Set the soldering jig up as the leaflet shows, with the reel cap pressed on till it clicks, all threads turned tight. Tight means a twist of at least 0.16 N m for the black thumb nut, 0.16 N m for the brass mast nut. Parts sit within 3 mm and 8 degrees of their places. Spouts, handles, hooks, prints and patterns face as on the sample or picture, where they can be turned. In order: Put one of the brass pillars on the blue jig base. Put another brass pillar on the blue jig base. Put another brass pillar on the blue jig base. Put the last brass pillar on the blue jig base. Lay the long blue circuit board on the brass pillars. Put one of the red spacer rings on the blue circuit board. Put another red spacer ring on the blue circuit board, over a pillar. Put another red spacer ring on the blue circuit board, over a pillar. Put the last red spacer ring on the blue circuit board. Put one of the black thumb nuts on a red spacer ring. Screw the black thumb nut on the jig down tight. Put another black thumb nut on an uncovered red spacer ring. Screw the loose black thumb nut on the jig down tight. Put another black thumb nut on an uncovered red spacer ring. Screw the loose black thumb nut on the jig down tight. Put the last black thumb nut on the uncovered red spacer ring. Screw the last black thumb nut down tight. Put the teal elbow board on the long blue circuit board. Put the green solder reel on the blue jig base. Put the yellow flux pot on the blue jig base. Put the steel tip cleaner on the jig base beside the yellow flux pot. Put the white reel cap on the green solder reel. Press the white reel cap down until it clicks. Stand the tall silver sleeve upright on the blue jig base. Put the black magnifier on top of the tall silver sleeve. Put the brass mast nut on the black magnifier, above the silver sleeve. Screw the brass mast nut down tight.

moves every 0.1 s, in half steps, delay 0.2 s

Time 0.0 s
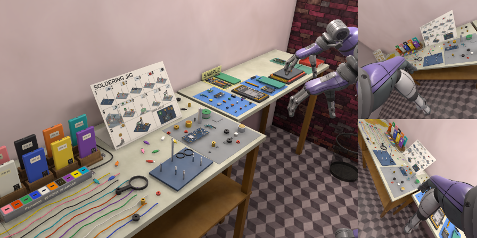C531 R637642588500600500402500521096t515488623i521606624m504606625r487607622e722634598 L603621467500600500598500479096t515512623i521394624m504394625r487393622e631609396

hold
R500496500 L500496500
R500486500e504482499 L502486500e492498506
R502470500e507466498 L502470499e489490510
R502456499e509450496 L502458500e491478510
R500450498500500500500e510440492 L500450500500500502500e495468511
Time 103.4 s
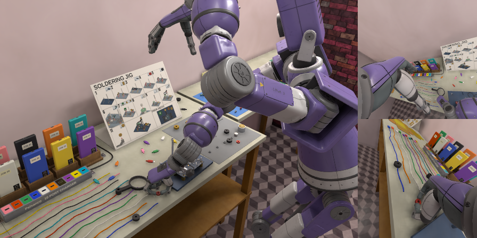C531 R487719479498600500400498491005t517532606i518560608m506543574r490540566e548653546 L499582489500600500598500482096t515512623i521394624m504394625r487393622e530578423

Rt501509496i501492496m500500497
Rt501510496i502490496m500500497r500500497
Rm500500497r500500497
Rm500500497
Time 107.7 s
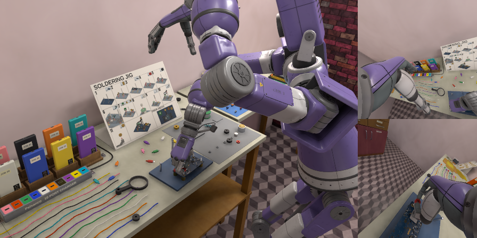C531 R510705496500600500450500414004t517533606i519560608m507544563r490542556e550635582 L498582489500600500598500482096t515512623i521394624m504394625r487393622e530578423

R500500500
hold
hold
hold
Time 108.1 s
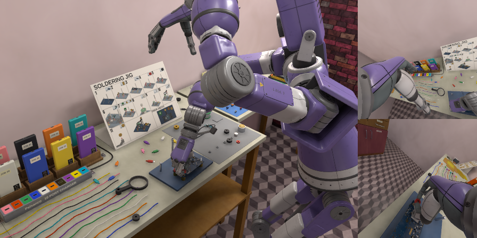C531 R510706496500600500450500414004t517533606i519560608m507544563r490542556e550635582 L498582489500600500598500482096t515512623i521394624m504394625r487393622e530578423

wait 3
R500502500500500502500t502510495m500501499r500501499
R500504502
R500508502
R498510500
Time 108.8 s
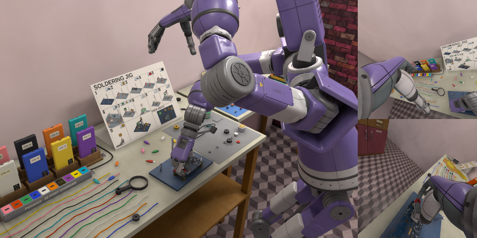C531 R510706496500600500450500414004t517533606i519560608m507544563r490543556e550635583 L499582489500600500598500482096t515512623i521394624m504394625r487393622e530578423

R500512500
R500510500
R500510500
R500510500
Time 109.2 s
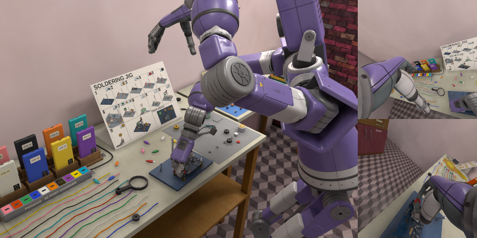C531 R510708496499600500450500414004t518533606i519559608m507545562r490543556e550636582 L499582489500600500598500482096t515512623i521394624m504394625r487393622e530578423

R500512500
R500510500
R500506500
R500502500
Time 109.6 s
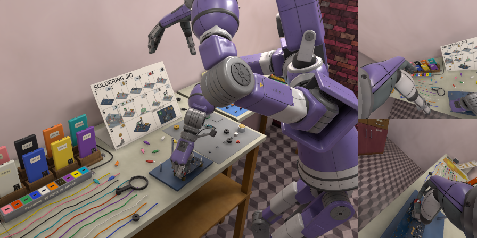C531 R510710496500600500450500414004t518533606i519559608m507545562r490543556e550637582 L499582489500600500598500482096t515512623i521394624m504394625r487393622e530578423

hold
hold
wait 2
Rt501505498i500495498
Rt501500500i500499500
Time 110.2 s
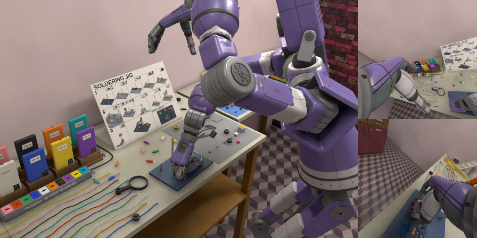C531 R510711496499600500450500414004t518533606i519559608m507545562r490543556e551638582 L499582489500600500598500482096t515512623i521394624m504394625r487393622e530578423

Rt500499500i500501500
Rt500498500i501502500
Rt499497500i500503500
Rt500497500i500503500
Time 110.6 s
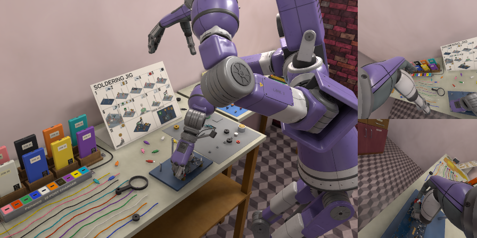C531 R510711496499600500450500414006t518532607i519560608m507545562r490543556e551638582 L499582489500600500598500482096t515512623i521394624m504394625r487393622e530578423

Rt500496500i500503500
hold
Rt500499500i500501500
hold
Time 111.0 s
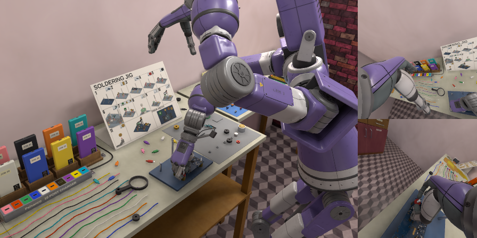C531 R510711496499600500450500414011t518528606i519564608m507545562r490543556e551638582 L499582489500600500598500482096t515512623i521394624m504394625r487393622e530578423

hold
hold
R500490500
R500472500
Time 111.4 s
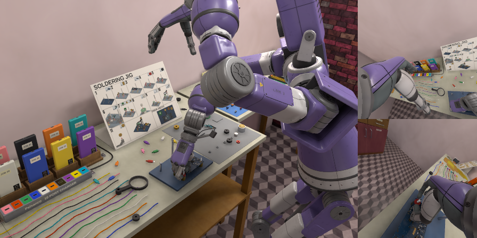C531 R510711496499600500450500414012t518528606i519564608m507545562r490543556e551638582 L499582489500600500598500482096t515512623i521394624m504394625r487393622e530578423

R504456517500502500500i499501500m500499504r500498503
R514450546500506500500m500499506r500499505
R519460576500510500500r500499505
R520478597500512500500m500500506r500499506e551470578
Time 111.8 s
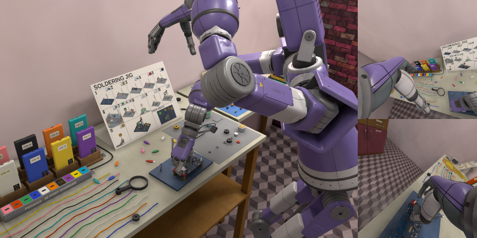C531 R510705498499600500449500414012t518528606i518565608m507544564r490542557e551635584 L498582488500600500598500482096t515512623i521394624m504394625r487393622e530578423

R519494603499512498500m500500506r500499505
R516502607500512498500r500499504
R513506610500512498500r500499503
R511510608500512500500
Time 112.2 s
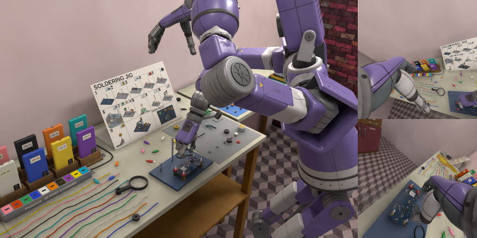C531 R514700518500600499442499419012t518528606i518565608m507544572r490541564e561630599 L498582489500600500598500482096t515512623i521394624m504394625r487393622e530578423

R507512609500512500500
R505514608500512500500e559476539
R502514605500512498500
R499516607500512498500
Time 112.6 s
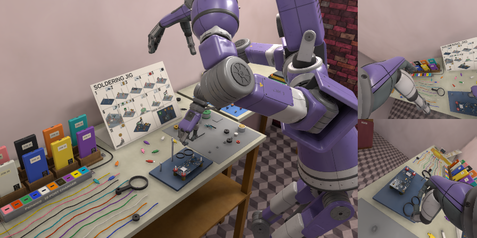C531 R516702541499600499435499424012t518528606i518565608m507544574r490540566e575627611 L499582489500600500598500482096t515512623i521394624m504394625r487393622e530578423

R497520608500512500500
R493522607500512500500
R489522604500510500500
R487524598502510500500
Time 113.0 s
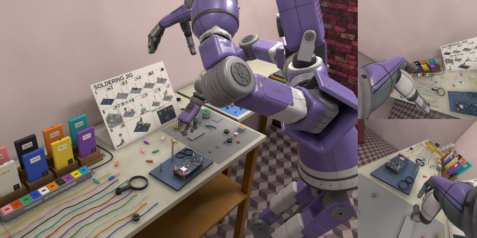C531 R516706563500600499429499430012t518528606i518565608m507544574r490540566e586623616 L498582489500600500598500482096t515512623i521394624m504394625r487393622e530578423

R489524580502510500500
R490522557
R493516531500504500500
R495508511
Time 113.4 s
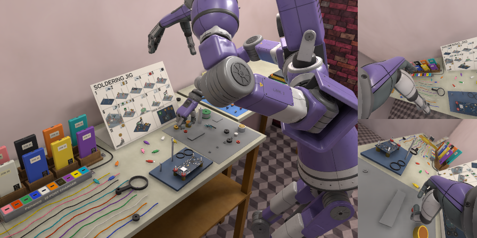C531 R514711582500600500424500435012t518528606i518565608m507544574r490540566e591625618 L499582489500600500598500482096t515512623i521394624m504394625r487393622e530578423

R500502502
R500500500
hold
R500508498
R503518497500500502500
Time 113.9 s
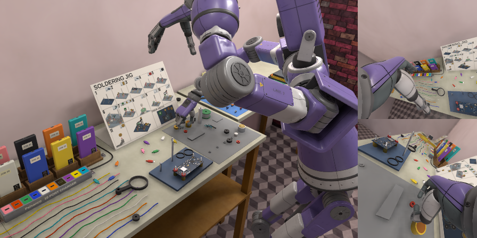C531 R513712584500600500423499436012t518528606i518565608m507544574r490540566e591626618 L499582489500600500598500482096t515512623i521394624m504394625r487393622e530578423

R503526497
R502524499
R500522498e491508496
R500520498e491506496
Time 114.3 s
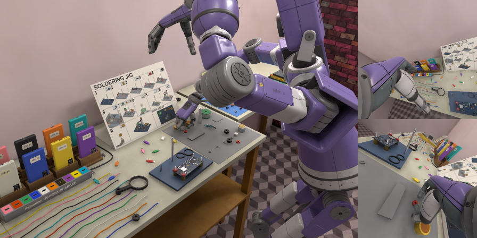C531 R514716583499600499423499436012t518528606i518565608m507544574r490540566e591627617 L499582489500600500598500482096t515512623i521394624m504394625r487393622e530578423

R500516500e495506497
R500508500e499504498
Re498502500
hold
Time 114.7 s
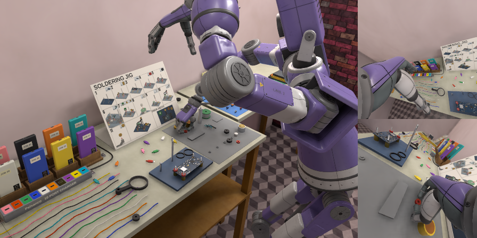C531 R513719583499600499423498436012t518528606i518565607m507544574r490540566e589629616 L499582488500600500598500482096t515512623i521394624m504394625r487393622e530578423

Rt499505500i500496500
hold
Ri500496501
Ri500496501
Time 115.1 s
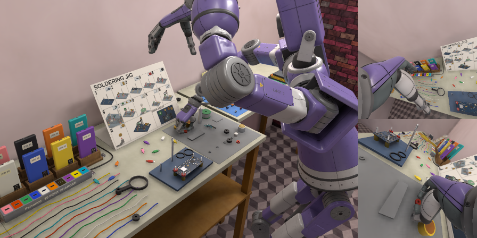C531 R513719583499600499423499436007t517531606i518563607m507544574r490540566e589629616 L499582488500600500598500482096t515512623i521394624m504394625r487393622e530578423

Ri500496501
Rt501498500i500499500
Rt501503498i501496498m500499499r500500498
R503506503t501507496i501493496m500500497r500500497
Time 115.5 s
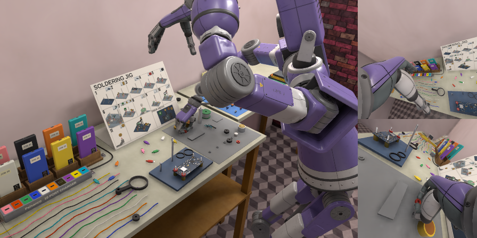C531 R513719583498600499423498436005t517532606i518560608m507544574r490540566e589629616 L499582488500600500598500482096t515512623i521394624m504394625r487393622e530578423

Rt501509496i502492496
Rt501510496i502490496m500500497r500500497
Rm500500497r500500497
Rm500500497
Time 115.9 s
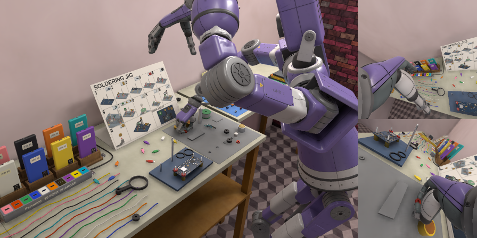C531 R513719583498600499423498436004t518533605i519560607m507544571r490540563e589629616 L499582488500600500598500482096t515512623i521394624m504394625r487393622e530578423

Rm500500497r500500497
hold
Rm500500497r500501497
hold
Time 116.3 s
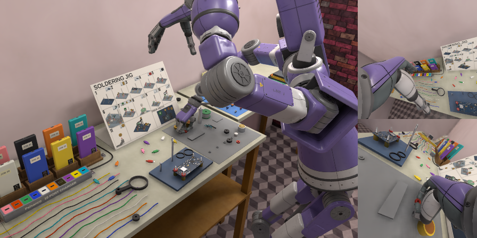C531 R513719583498600499423498436004t518533606i519560607m507544567r490540559e589629616 L499582488500600500598500482096t515512623i521394624m504394625r487393622e530578423

hold
R502502500m500501498r500501498
R502500500
R502492500
R502484499m500500499r500501499
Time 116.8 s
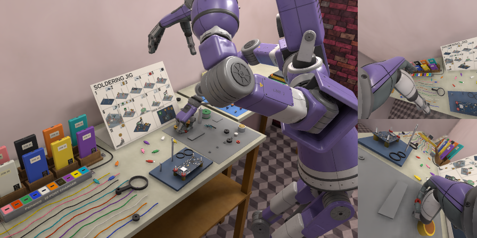C531 R513719583499600499423498436004t518533606i519560607m507545564r490542557e589629616 L499582488500600500598500482096t515512623i521394624m504394625r487393622e530578423

R503474488498502501500
R504468474498506500500
R505470452500512498500
R508474434502518499500
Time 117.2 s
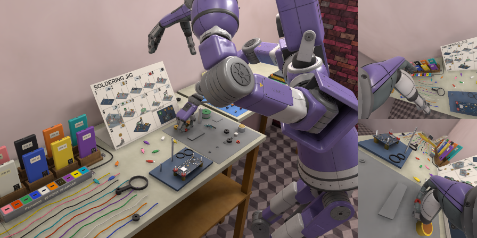C531 R514716582498600499423498437004t518533606i519560608m507545563r490543556e590627617 L498582489500600500598500482096t515512623i521394624m504394625r487393622e530578423

R511476418500520500500
R512476408500522500500
R510474399500526500500
R509474395500528500500
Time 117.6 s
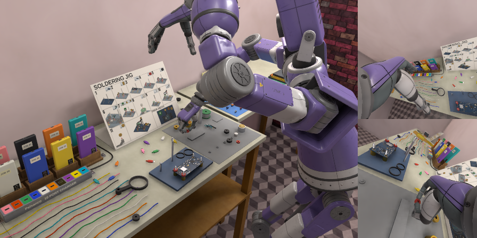C531 R515710570499600500416499445004t518533606i519560608m507545563r490543555e589623618 L498582488500600500598500482096t515512623i521394624m504394625r487393622e530578423

R509476393500528500500
R512476392500528500500
R513478394500528500500
R513482396500526500500
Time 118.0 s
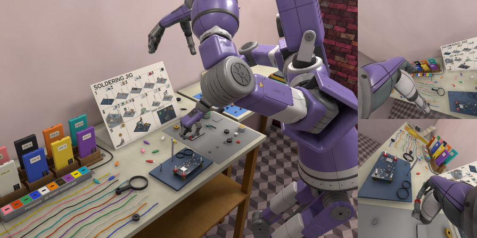C531 R518705549500600500408500461004t518533606i519560608m507545563r490543555e585632614 L499582489500600500598500482096t515512623i521394624m504394625r487393622e530578423

R510490414500522500500
R506504440500516498500
R504512468500510498500
R503510488500504500500
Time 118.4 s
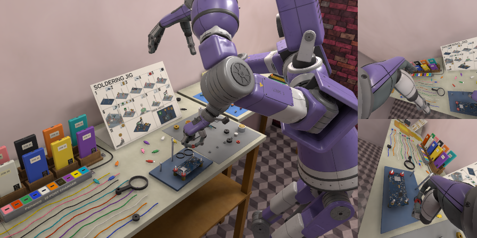C531 R520701528499600500402499479004t518533606i519560608m507545563r490543555e573642603 L498582488500600500598500482096t515512623i521394624m504394625r487393622e530578423

hold
hold
hold
R498502500
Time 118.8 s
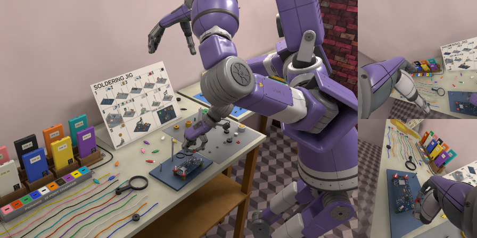C531 R521703524500600500401500483004t518533606i519560608m507545563r490543555e571646599 L499582489500600500598500482096t515512623i521394624m504394625r487393622e530578423

R498506501
R498510501
R499512504
R500510502
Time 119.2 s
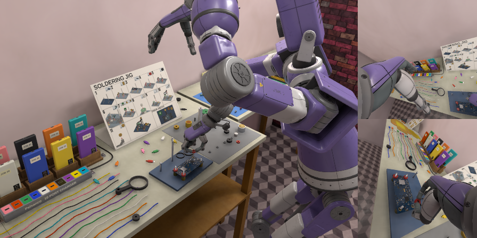C531 R520704524500600500401500483004t518533606i519560608m507545563r490543555e571646599 L498582489500600500598500482096t515512623i521394624m504394625r487393622e530578423

R500510502
R500510500
R500512500
R500510500e499498498
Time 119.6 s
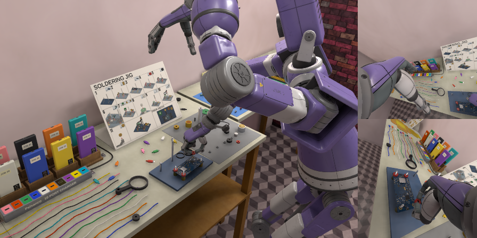C531 R520706524500600500401500483004t518533606i519560608m507545563r490543555e571647599 L499582489500600500598500482096t515512623i521394624m504394625r487393622e530578423

R500510500
R498510500
R500514500
R500512500
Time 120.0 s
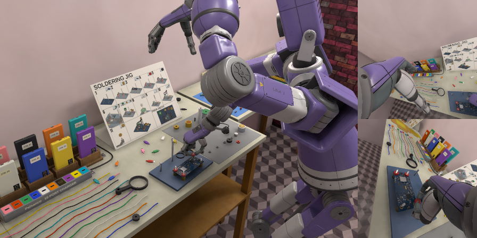C531 R520708524500600500401500483004t518533606i519560608m507545563r490543555e571647599 L499582489500600500598500482096t515512623i521394624m504394625r487393622e530577423

R500510500
R500508500
R500506500
hold
